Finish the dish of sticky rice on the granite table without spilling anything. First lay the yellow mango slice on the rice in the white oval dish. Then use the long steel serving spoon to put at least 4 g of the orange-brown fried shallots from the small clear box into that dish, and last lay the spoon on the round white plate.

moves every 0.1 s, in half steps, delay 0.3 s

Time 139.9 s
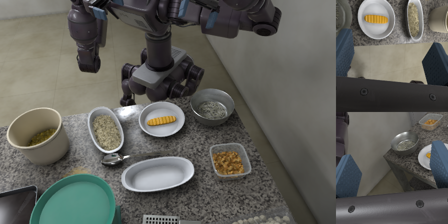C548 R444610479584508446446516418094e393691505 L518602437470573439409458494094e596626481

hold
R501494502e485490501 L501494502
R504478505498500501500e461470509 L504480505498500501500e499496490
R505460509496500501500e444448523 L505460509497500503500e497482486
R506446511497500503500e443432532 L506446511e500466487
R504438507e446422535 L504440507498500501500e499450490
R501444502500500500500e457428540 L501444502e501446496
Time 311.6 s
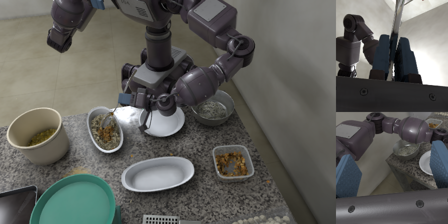C548 R444600479584507446446516417094e359667519 L450666414404505526480422441011e564637445

hold
L501496502494504496500
L499490504485510488500
L498482507474518479500
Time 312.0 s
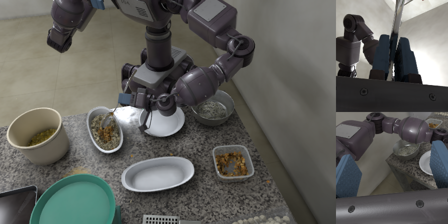C548 R444600479584507446446516417094e359667519 L450666414404505526480422441011e564637445

L497478510467524471500
L501476508461530465500
L504476507457532462500
L516478503457532462500
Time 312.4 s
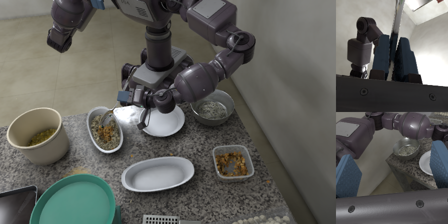C548 R444600479584507446446516417094e359667519 L450663415407519533467418453011e563632443

L529478499460530463500
L555480488465530465500
L581482479470528468500
L602486471480524471500
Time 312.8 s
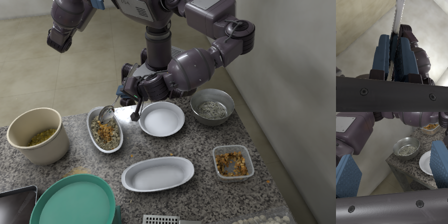C548 R444600479584507446446516417094e359667519 L452659416425552541439422487011e559619440

L613490466487518475500
L615492465491516480500
L617492464493516479500
L615492465493516479500
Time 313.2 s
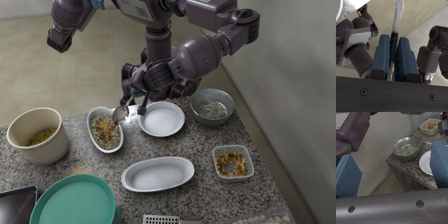C548 R444600479584507446446516417094e359667519 L469656412447574541423437513011e562610442

L615492465491516480500
L615492465491516480500
L615492465493516479500
L613492466493516479500
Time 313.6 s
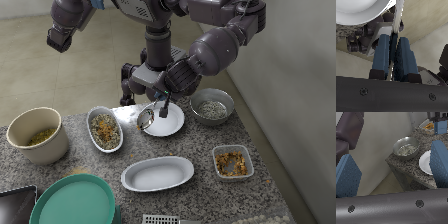C548 R444600479584507446446516417094e359667519 L492654404463583541417450525011e567604447

L611494466491516480500
L613492466491516480500
L614494468491516480500
L614496468493516479500
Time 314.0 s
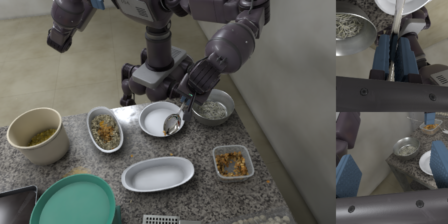C548 R444600479584507446446517417094e359667519 L515652397480590539414464537011e570600451

L612498468493516479500
L609504467491516480500
L607512468491516480500
L602524470491514480500
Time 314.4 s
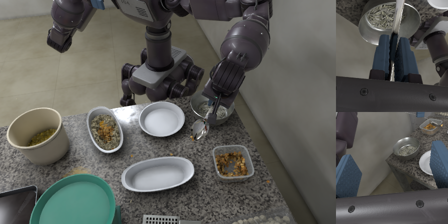C548 R444600479584507446446516417094e359667519 L538651391497593535415479548011e572598453

L592530471492514482500
L569528479494512487500
L546520486497508492500
L521512493499504496500
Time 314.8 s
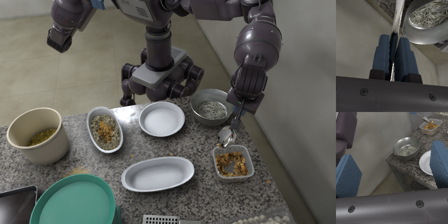C548 R444600479584507446446516417094e359667519 L559653384514595529418495557011e573598454

L508506497
hold
hold
hold
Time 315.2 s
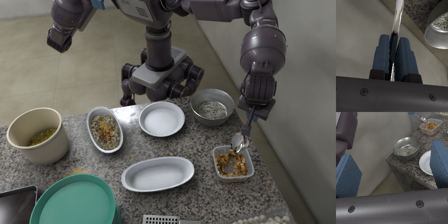C548 R444600479584507446446516417094e359667519 L568657382520594527420500561011e573600453

hold
hold
hold
hold
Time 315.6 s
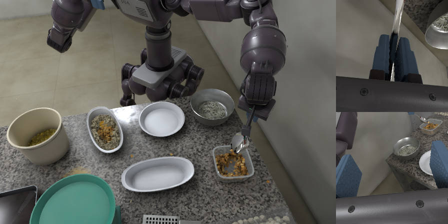C548 R444600479584507446446516417094e359667519 L568657382520594527420500561011e573600454

hold
hold
hold
hold
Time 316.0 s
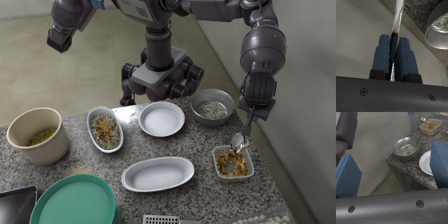C548 R444600479584507446446516417094e359667519 L568657382520594527421500561011e573600453

hold
hold
hold
hold
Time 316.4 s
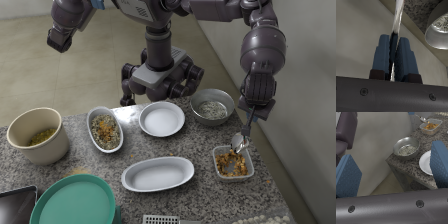C548 R444600479584507446446516417094e359667519 L568657382520594527421500561011e573600453

hold
hold
hold
hold
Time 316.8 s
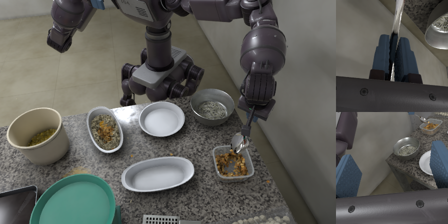C548 R444600479584507446446516417094e359667519 L568657382520594527421500561011e573600453

hold
hold
hold
hold
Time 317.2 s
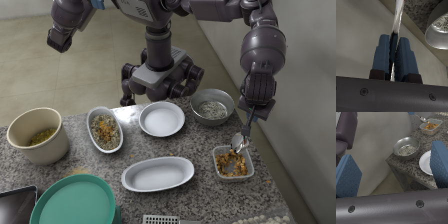C548 R444600479584507446446516417094e359667519 L568657382520594527421500561011e573600453

hold
hold
hold
hold
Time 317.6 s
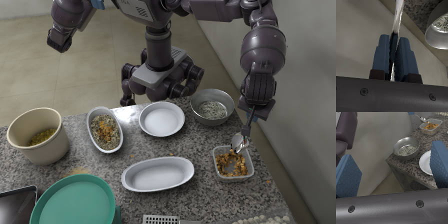C548 R444600479584507446446516417094e359667519 L568657382520594527421500561011e573600453

hold
hold
hold
hold
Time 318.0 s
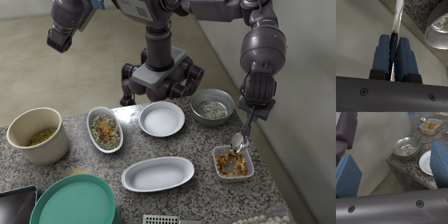C548 R444600479584507446446516417094e359667519 L568657382520594527421500561011e573600453

hold
hold
hold
hold
